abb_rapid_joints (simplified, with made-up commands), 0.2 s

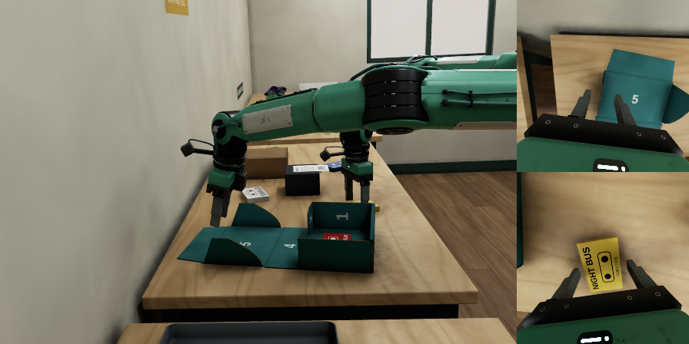R joints 89 48 -109 107 83 -71 32, 545 -238 828, 0 0 -100, 47 -88 -1, 89. L joints 95 17 -111 51 100 -65 33, 832 163 922, 24 -4 -97, -1 -100 4, 45. Torso joints 616. Base. Camera 488 1194 1316, 23 -94 -26, -97 -22 -5
T_ROB_R: MoveAbsJ [88.5,47.6,-109.2,106.9,82.9,-70.8,32.4], v10, fine, tool0;
T_ROB_R: g_MoveTo 89.2;
T_ROB_L: MoveAbsJ [94.7,16.5,-111.1,50.7,100.4,-64.7,33.1], v10, fine, tool0;
T_ROB_L: g_MoveTo 45.3;
Set_torso [616.1];
Set_base [0.0,0.0,0.0];

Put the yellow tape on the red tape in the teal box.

T_ROB_R: MoveAbsJ [87.3,47.3,-109.3,106.2,82.1,-69.9,32.3], v60, fine, tool0;
T_ROB_R: g_MoveTo 67.8;
T_ROB_L: MoveAbsJ [94.6,16.5,-111.1,50.6,100.4,-64.7,33.0], v10, fine, tool0;
Set_base [0.0,0.1,0.0];
